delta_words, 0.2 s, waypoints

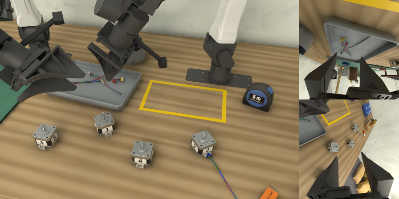R -161 358 493, 76 59 -26, 47 -78 -41, 68. L -101 451 663, -57 80 18, -27 2 -96, 68. Camera 509, 0 64 77, 100 0 0

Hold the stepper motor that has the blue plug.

R left 1 down 1 tipaway 0 close 1 L right 31 up 37 near 41 tipnear 2 ccw 23 tipleft 3
